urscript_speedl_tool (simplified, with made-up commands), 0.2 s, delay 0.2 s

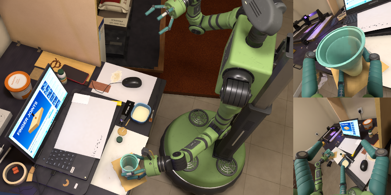R 105 991 965, -76 22 -61, -62 1 78, 102. L 7 1314 424, -95 30 -10, -12 -8 99, 87. Camera 1379, 6 86 51, 100 -7 0

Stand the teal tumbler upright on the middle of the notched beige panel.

right: speedl(in_tool([0.000, 0.000, 0.000, 0.00, 0.00, 0.00]), a=5)
right: rq_move(0)
left: speedl(in_tool([0.003, -0.003, -0.020, 0.00, 0.00, 0.00]), a=5)
left: rq_move(4)
